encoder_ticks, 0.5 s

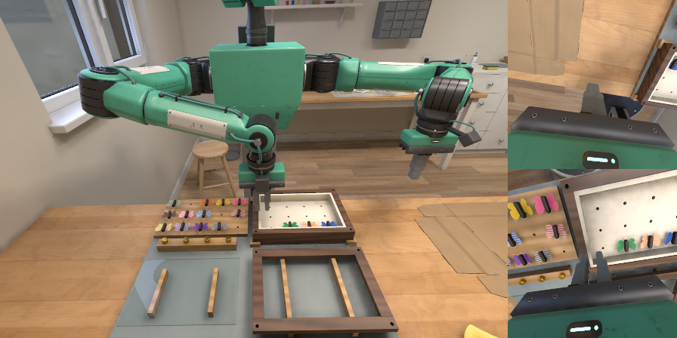R joints 98 18 -104 101 94 -77 -98, 530 6 101, 1 1 -100, -1 100 1, 14. L joints 86 76 -80 116 -89 95 -139, 488 412 164, 0 0 -100, 1 -100 0, 0. Torso joints 584. Base. Camera 1024 -3 528, -85 -2 -53, 0 100 -3
3160,2249,867,3199,3123,1175,930,14,3026,2908,1133,3365,1039,3130,465,0,584,0,0,2048

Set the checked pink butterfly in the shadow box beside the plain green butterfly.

3174,2450,839,3346,3096,1175,876,14,3026,2909,1133,3364,1038,3130,464,0,584,0,0,2048
